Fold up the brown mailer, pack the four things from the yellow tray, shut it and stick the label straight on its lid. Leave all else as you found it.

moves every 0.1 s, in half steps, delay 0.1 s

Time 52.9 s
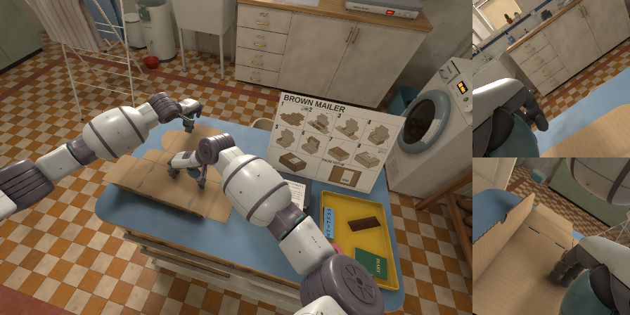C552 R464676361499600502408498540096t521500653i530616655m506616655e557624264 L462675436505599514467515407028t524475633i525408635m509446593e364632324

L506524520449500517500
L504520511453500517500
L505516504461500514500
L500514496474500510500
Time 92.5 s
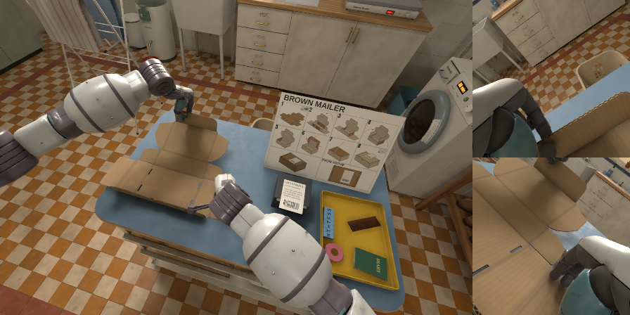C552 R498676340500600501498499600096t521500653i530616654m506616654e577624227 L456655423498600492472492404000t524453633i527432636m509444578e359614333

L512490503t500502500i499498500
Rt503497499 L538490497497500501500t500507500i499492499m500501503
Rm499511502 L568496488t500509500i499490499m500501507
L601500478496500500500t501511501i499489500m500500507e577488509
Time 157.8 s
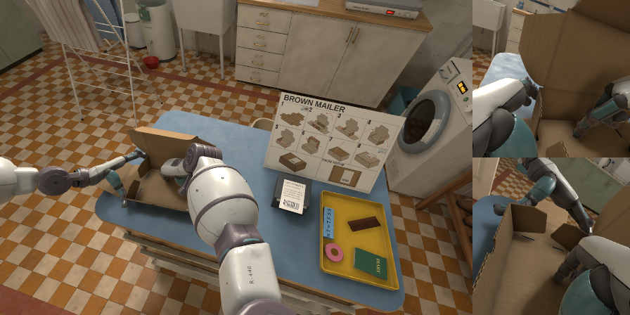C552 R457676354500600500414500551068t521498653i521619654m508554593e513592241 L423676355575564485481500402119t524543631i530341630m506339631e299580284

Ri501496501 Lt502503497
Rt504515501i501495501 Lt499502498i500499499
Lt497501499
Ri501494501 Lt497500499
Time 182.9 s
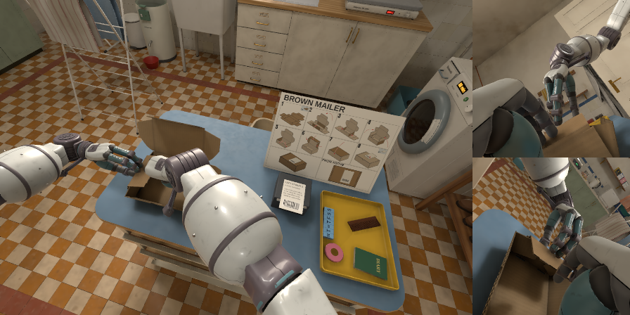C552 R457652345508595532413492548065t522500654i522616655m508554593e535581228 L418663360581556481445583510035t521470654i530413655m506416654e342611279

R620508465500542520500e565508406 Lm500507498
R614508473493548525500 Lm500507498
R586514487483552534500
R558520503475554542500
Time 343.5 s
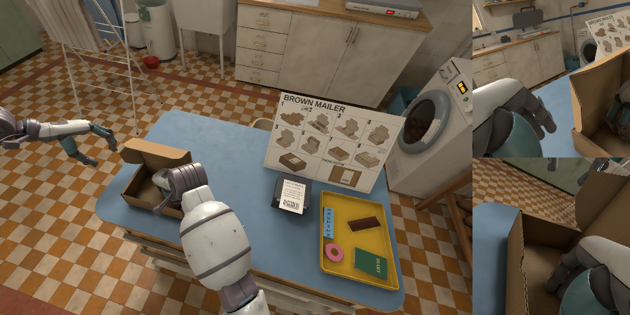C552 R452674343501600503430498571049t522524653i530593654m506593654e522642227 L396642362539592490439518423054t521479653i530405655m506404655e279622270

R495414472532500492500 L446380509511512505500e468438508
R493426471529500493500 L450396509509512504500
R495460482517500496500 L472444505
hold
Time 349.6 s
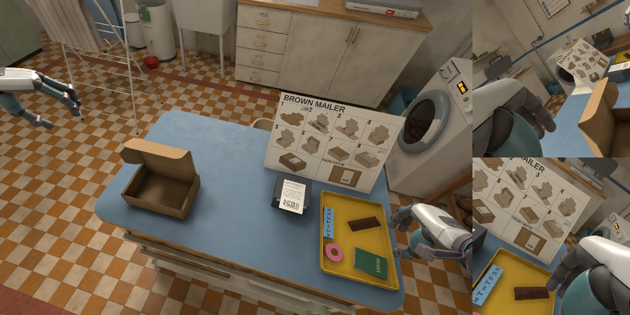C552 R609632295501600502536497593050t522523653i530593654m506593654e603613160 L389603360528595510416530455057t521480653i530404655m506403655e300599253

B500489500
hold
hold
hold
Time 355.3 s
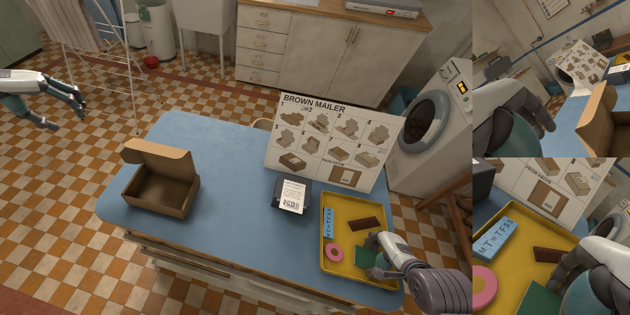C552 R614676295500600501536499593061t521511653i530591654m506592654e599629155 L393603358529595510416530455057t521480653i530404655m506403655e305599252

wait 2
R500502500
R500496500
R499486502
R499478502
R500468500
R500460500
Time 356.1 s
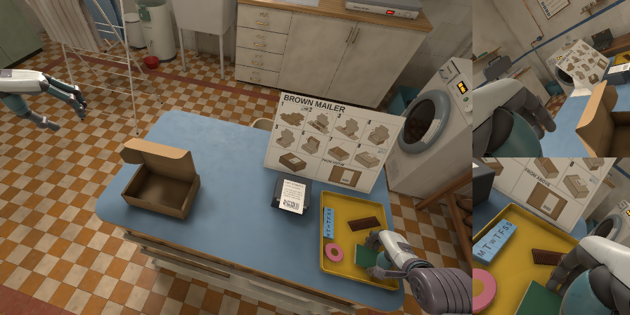C552 R614674295501600502536498593060t521512653i530592654m506592654e600628155 L393603358528595510416530455057t521480653i530404655m506403655e305599252

R497440501
R486428503500498500500
R446432509503492497500
R403450517504488495500e500500515
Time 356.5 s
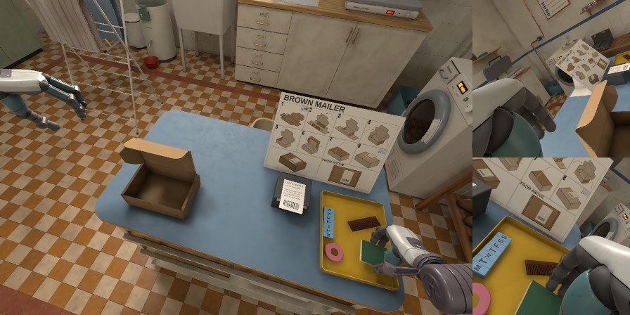C552 R614664295501600502536497593060t521512653i530592654m506592654e602624155 L393603358528595510416530455057t521480653i530404655m506403655e305599252

R378468521504484495500
R375474522506484496500
R373482521506482496500
R373482521506482496500
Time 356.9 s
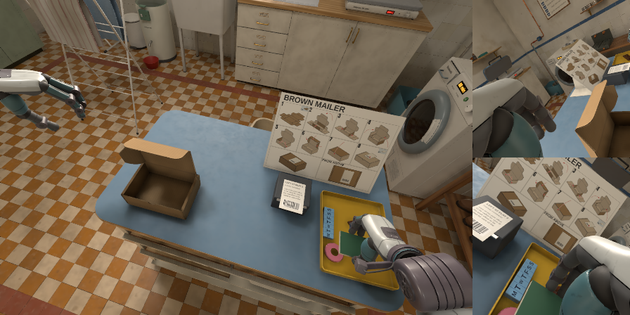C552 R591654299504600507526493596060t521512653i530592654m506592654e601626159 L393603358528595510416530455057t521480653i530404655m506403655e305599252

R373484521506482496500
R372482519506484496500
R371484516506484496500
R371488512506484496500
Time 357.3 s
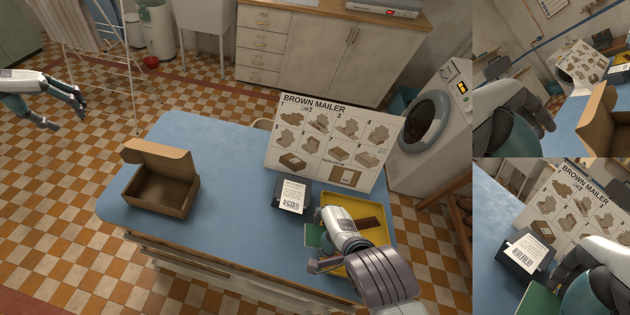C552 R565650304507599512514487598060t521512653i530592654m506592654e595633168 L393603358528595510416530455057t521480653i530404655m506403655e305599252

R372490510506484496500
R371492507504484495500e461530555
R370492509504484495500e457530560
R370490509506484496500e450530559
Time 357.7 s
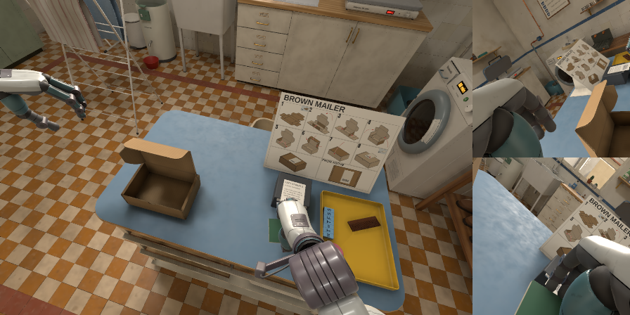C552 R538648306509598517502483599060t521512653i530592654m506592654e587641178 L393603358528595510416530455057t521480653i530404655m506403655e305599252

R371492507505484498500e445532561
R371490507506486496500t500512499i500493499e442530564
R371492507504486495500e436528566
R370490509506484496500e435524565
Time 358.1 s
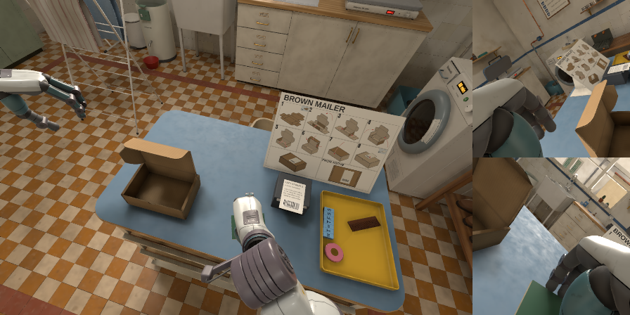C552 R511646308510597521491479597060t521512653i530592654m506592654e576647191 L393603358528595510416530455057t521480653i530404655m506403655e305599252

R370492509506484496500e431522564
R372494510506484496500e428520565
R374492519506482496500e426512566
R374498528507480494500e426508566
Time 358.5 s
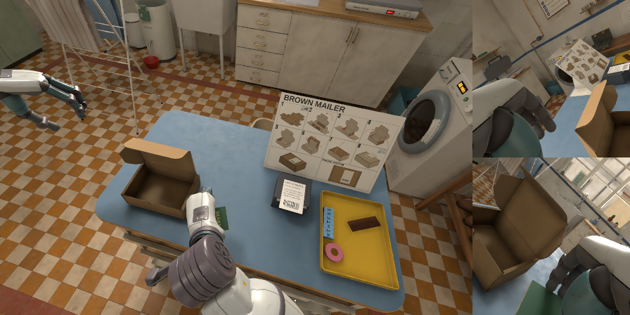C552 R488645310511596526481476595060t521512653i530592654m506592654e562652205 L393603358528595510416530455057t521480653i530404655m506403655e305599252

R377500538509480495500e426502564
R380504542509480495500e430498561
R385502544509480495500e431492558
R390502542509480495500
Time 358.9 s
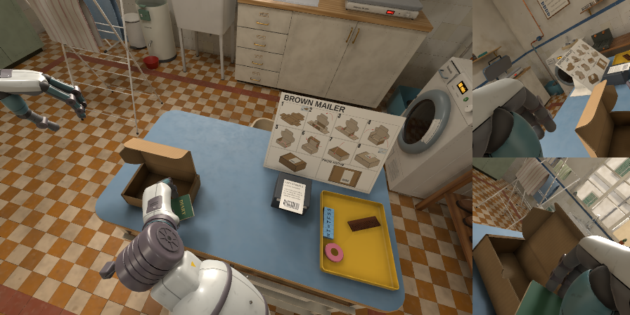C552 R459644318511594533466473590060t521512653i530592654m506592654e547652219 L393603358528595510416530455057t521480653i530404655m506403655e305599252

R403502537508482497500
R424504530506484496500
R457502518
R486500507
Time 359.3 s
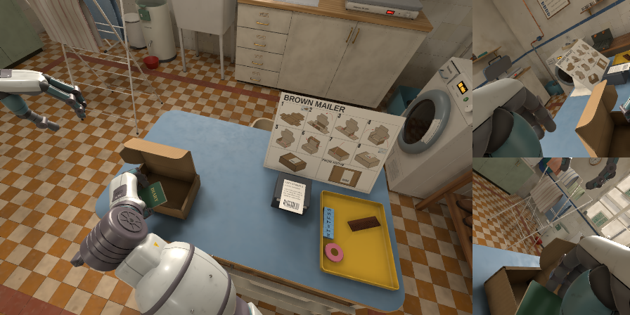C552 R439645326511592538454471584060t521512653i530592654m506592654e534651229 L393603358528595510416530455057t521480653i530404655m506403655e305599252

hold
hold
hold
hold
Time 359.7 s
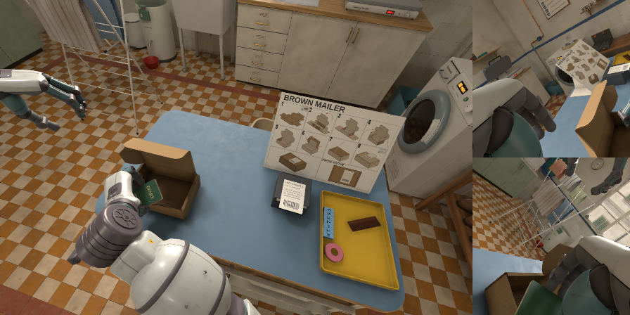C552 R437645327511591539453470583060t521512653i530592654m506592654e533650229 L393603358528595510416530455057t521480653i530404655m506403655e305599252

R506508527505500498500
R513518551510500498500e507492505
R517524566512500497500e508492506
R517526566510500498500e504492506
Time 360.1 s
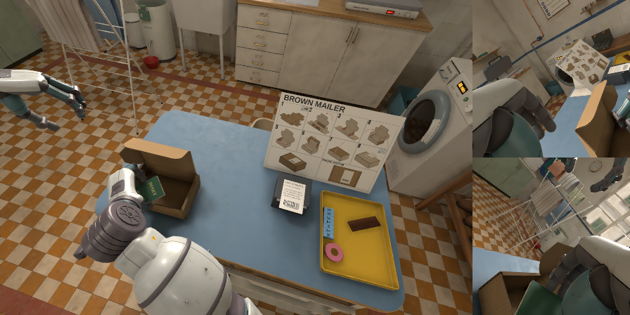C552 R438646330511590541453468582060t521512653i530592654m506592654e533650230 L393603358529595510416530455057t521480653i530404655m506403655e305599252

R514534563499500502500e497490512
R513540556487500505500
R510544542473500508500
R508544527466498509500
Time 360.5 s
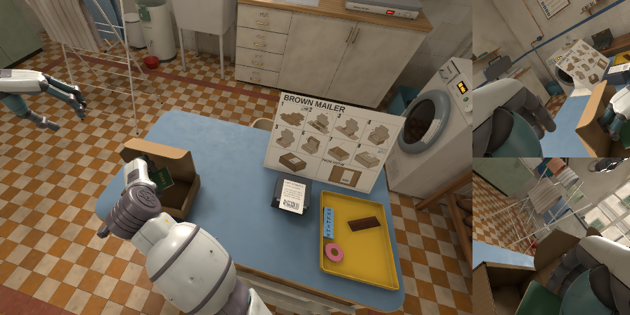C552 R441653345511590541453468582060t521512653i530592654m506592654e533647233 L393603358528595510416530455057t521480653i530404655m506403655e305598252

R504548517463498510500
R503556512465500511500
R501560507467500510500
R502562505473500508500
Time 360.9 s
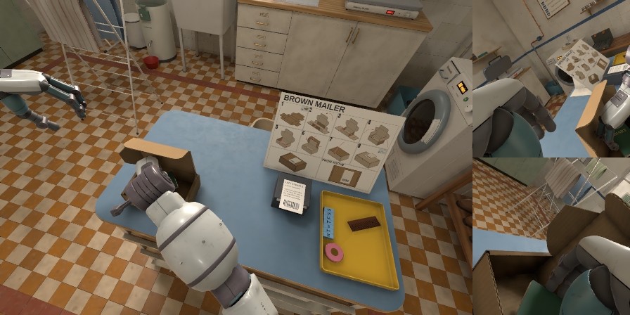C552 R442664348505598517454487588060t521512653i530592654m506592654e529644237 L393603358528595510416530455057t521480653i530404655m506403655e305598252

R502552505478500506500
R501538503485500504500
R499516502
R500506500
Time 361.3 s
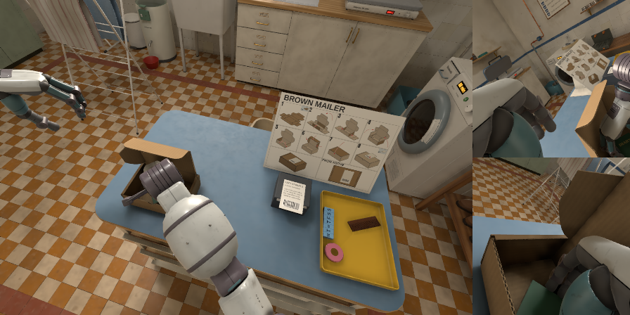C552 R442675349500600501454499589060t521512653i530592654m506592654e526644239 L393603358528595510416530455057t521480653i530404655m506403655e305598252

R501500498500502500500
hold
R500500500
Rt500509500i499495500m500498500
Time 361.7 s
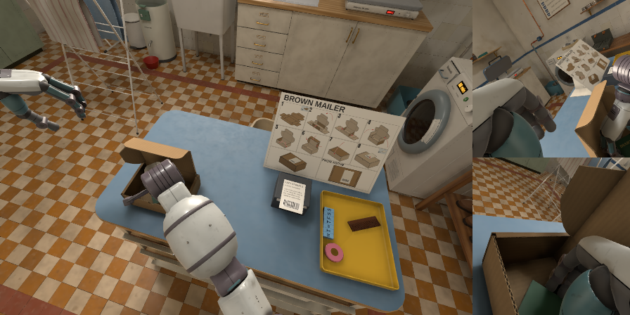C552 R442676348500600500455500589060t521512653i530592654m506592654e525644239 L393603358529595510416530455057t521480653i530404655m506403655e305599252

R500502500t500503500i500498500m500499500
R500502500t500499500i501500500m500500499
R500502500i500501500m500501500
Rt500499500m500501500
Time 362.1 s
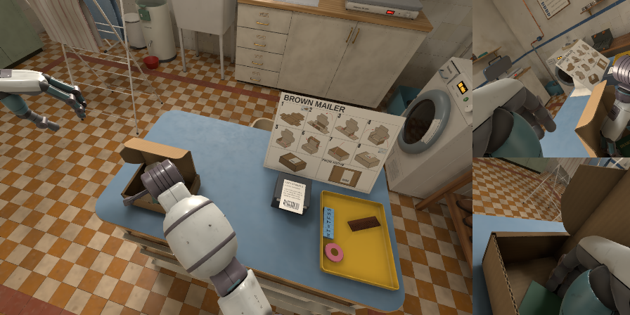C552 R442676349500600500455500589062t521510653i530592655m506593654e525644238 L393603358529595510416530455057t521480653i530404655m506403655e305599252

Ri500501500m500502500
R500494500t500497500i500503500m500504500
R501472498510500498500t500495500i500509500m500510500
R500444496520500494500t500494500i500513500m500515500e523496497
R498424490534500491500t501498500m500513500e530498491
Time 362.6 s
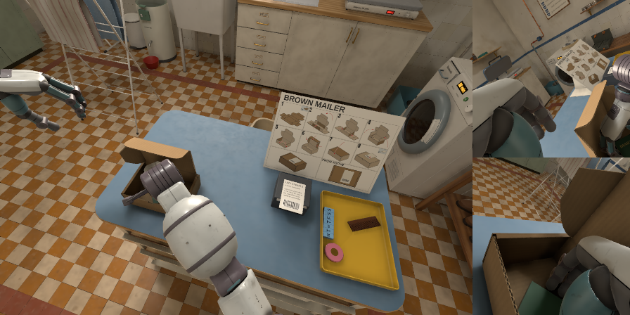C552 R442674349500600503455498589070t521507653i530597655m506598654e526644238 L393603358529595510416530455057t521480653i530404655m506403655e305599252

R497414488544500489500t501501500m500506500
R494422478549500487500t500503500m500499500
R489432465549500487500t500503500
R483446443533500490500t500503500
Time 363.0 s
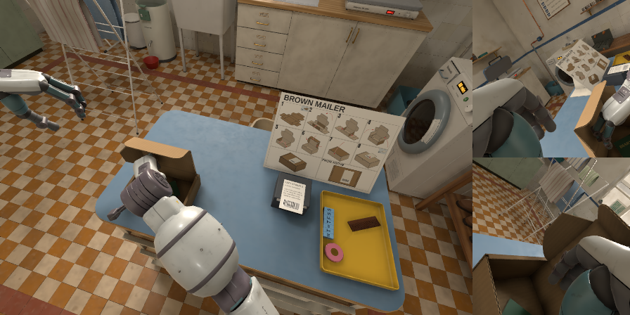C552 R442657347508595531454476585082t521506653i530607655m506609654e532645235 L393603358529595510416530455057t521480653i530404655m506403655e305598252

R479454423
R477462412496500500500e503510488
R485472413488500502500e501506492
R522482433488508503500e514510482
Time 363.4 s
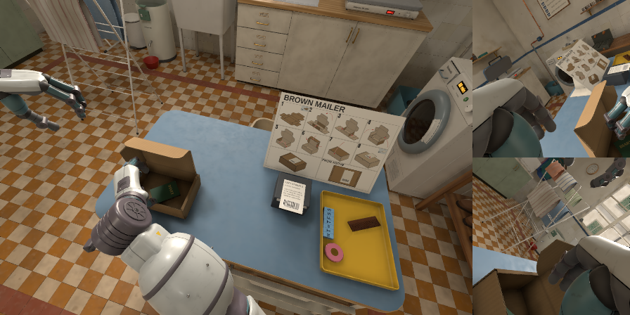C552 R438647333511589543453466581079t521508653i530607655m506608654e534650230 L393603358529595510416530455057t521480653i530404655m506403655e305599252

R565494452491518507500e531516468
R593498462492526508500e544516458
R604500462492528508500e547514453
R604498462493528506500e547512453
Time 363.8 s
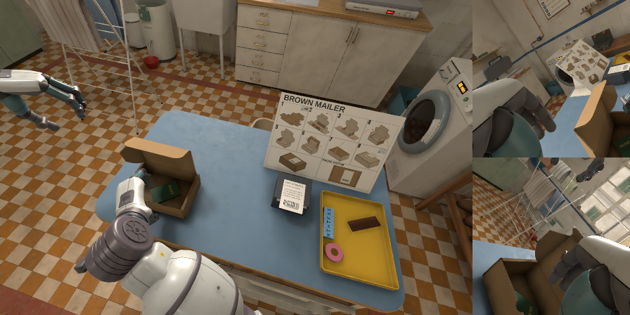C552 R445645322511592538461469587079t521508653i530607655m506608654e540653223 L393603358529595510416530455057t521480653i530404655m506403655e305599252

R604500462491528505500e546510450
R602498461491528505500e545508452
R603500464493528506500e545506452
R607508474493526506500e547504451
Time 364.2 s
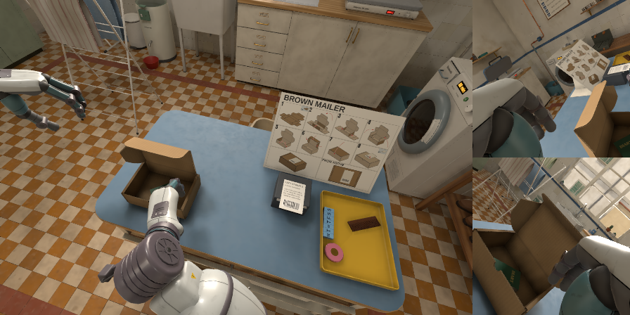C552 R469644313512594531482472594079t521508653i530607655m506608654e550655213 L393602358529595510416530455057t521480653i530404655m506403655e305598252

R610514487493526506500e547500453
R618518494493528506500e547496451
R624522495493528506500e547496446
R629518495493530506500e547492446
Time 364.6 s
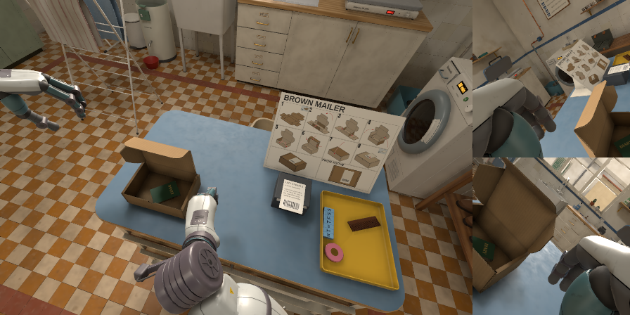C552 R492646309513596524501475597079t521508653i530607655m506608654e560655202 L393603358529595510416530455057t521480653i530404655m506403655e305599252

R628520492493530506500e545490447
R628520492493530506500e544488449
R628520492493528506500e541488450
R629518495493528506500e537488455
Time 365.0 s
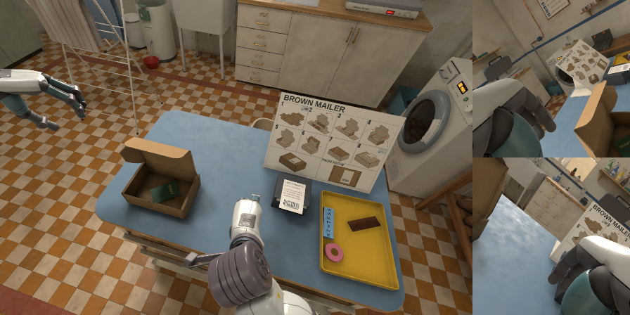C552 R518650307512598517523481595079t521508653i530607655m506608654e569653190 L393603358529595510416530455057t521480653i530404655m506403655e305598252

R627518494495530507500e535486459
R627520494495530507500
R628520492495528507500
R628518492493528506500
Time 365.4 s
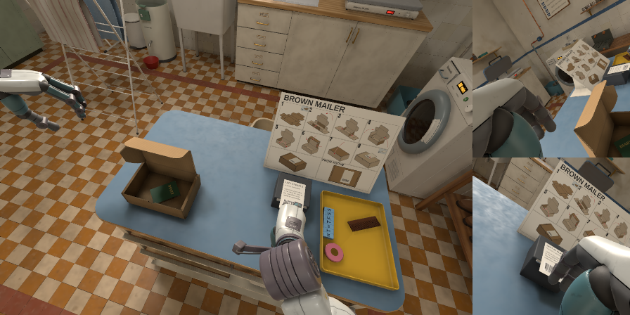C552 R541653305509599512540486590079t521508653i530607655m506608654e577651181 L393603358529595510416530455057t521480653i530404655m506403655e305599252

R628518492493528506500e526482474
R625518493495528507500e524480480
R622518494495528507500e522482484
R609516495496526505500
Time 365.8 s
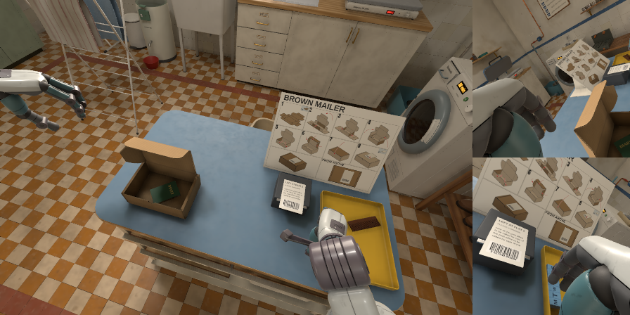C552 R571658303505600505560493580079t521508653i530607655m506608654e582647175 L393603358529595510416530455057t521480653i530404655m506403655e305599252

R589514495497520503500
R552506496497512501500
R518502499
hold
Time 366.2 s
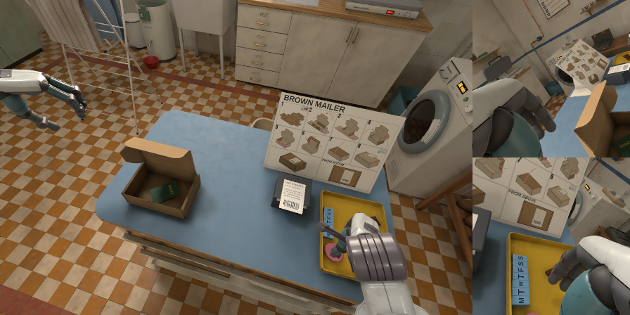C552 R588661302501600502571498571079t521508653i530607655m506608654e584645174 L393603358529595510416530455057t521480653i530404655m506403655e305599252

hold
R500500500
hold
R500514500500494500500t500497500i500504500m500503500
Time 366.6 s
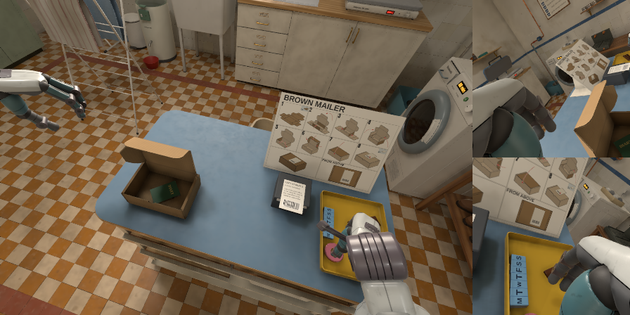C552 R589660302502600501571498570079t521508653i530607655m506608654e584645174 L393603358529595510416530455057t521480653i530404655m506403655e305599252

R499540502500484500500t500493500i500507500m500507500
R499560502500480500500
R499566502500486500500
R498556499502492501500
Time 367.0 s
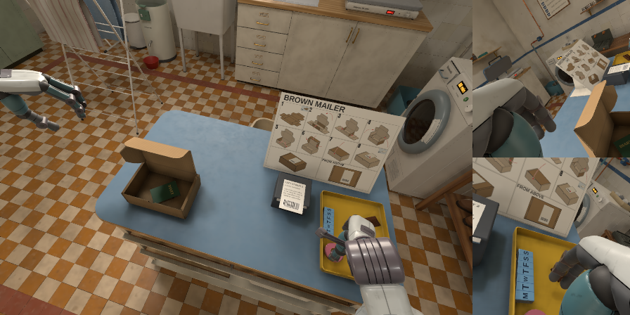C552 R589667302502600501565498576090t521503653i530613655m506613654e584646171 L393603358529595510416530455057t521480653i530404655m506403655e305599252

R498546499
R500528500
R500514500
hold
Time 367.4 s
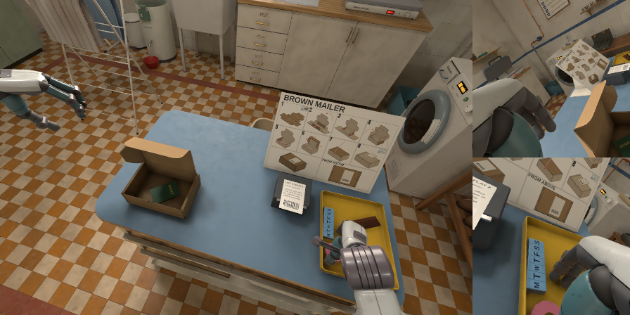C552 R589676303502600502562498578092t521501653i530614655m506614654e583648168 L393603358529595510416530455057t521480653i530404655m506403655e305599252

hold
hold
R498508499t500505500i500497500m500496500
R498506499t500507500i500496500m500495500
Ri500496500m500495500
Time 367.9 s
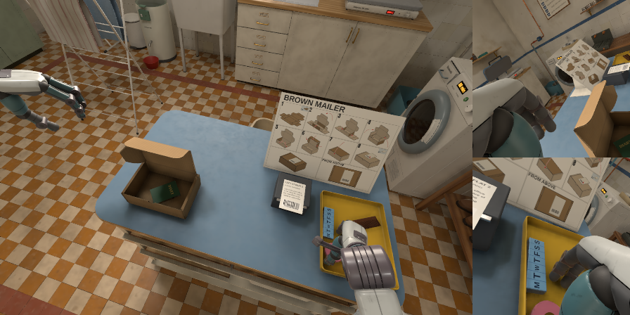C552 R589676302501600502562498578092t521502653i530613655m506614654e583648168 L393603358529595510416530455057t521480653i530404655m506403655e305599252

Rt501507501i500496500m500495501
Rt501507501i500496500m500495501
Ri500496500m500495500
Ri500496500m500495500
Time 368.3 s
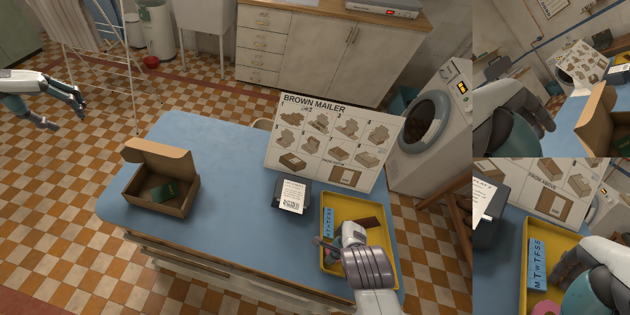C552 R589676302501600502562498578082t521505653i530608655m506608655e583648168 L393603358529595510416530455057t521480653i530404655m506403655e305599252

Ri500495500m500495500
Ri500495500m500495500
Ri500495500m500495500
R500506500t501500500i500495500m500495500
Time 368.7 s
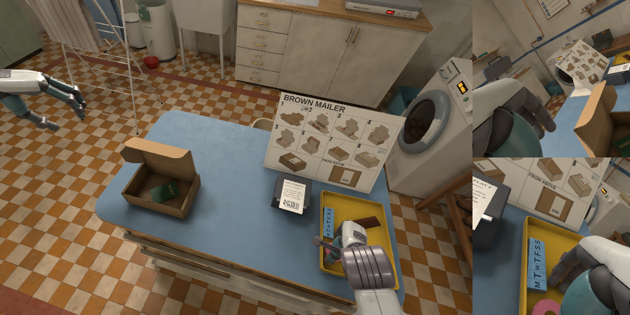C552 R589676302501600502562498578077t521506653i530603655m506602655e583648168 L393603358529595510416530455057t521480653i530404655m506403655e305599252

Ri500495500m500495500
Ri500495500m500495500
Ri500495500m500495500
Rt500501500i500494500m500495500
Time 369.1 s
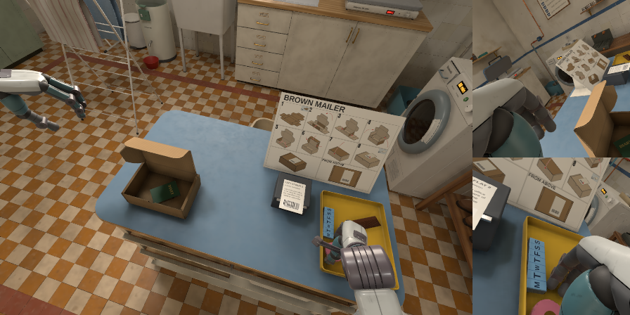C552 R589676302501600502562498578070t521505653i530596655m506595655e583648168 L393603358529595510416530455057t521480653i530404655m506403655e305599252

Ri500494500m500495500
Ri500494500m500495500
Ri500494500m500495500
Ri500494500m500495500
